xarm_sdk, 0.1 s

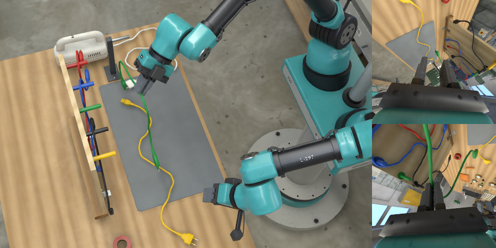R 774 -49 397, 64 38 -67, -77 30 -57, 5. L 668 289 306, 47 -42 -77, 77 -24 60, 30. Camera 957 691 1676, -19 -41 -89, -95 31 5
right.set_servo_cartesian([774.1, -49.4, 396.7, -139.8, 28.9, -89.1])
right.set_gripper_position(48)
left.set_servo_cartesian([667.5, 289.5, 305.8, 142.4, 12.0, 63.5])
left.set_gripper_position(274)

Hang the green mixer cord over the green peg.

right.set_servo_cartesian([813.2, -58.2, 404.2, -136.5, 29.3, -89.5])
right.set_gripper_position(3)
left.set_servo_cartesian([667.7, 289.6, 305.8, 142.4, 12.0, 63.5])
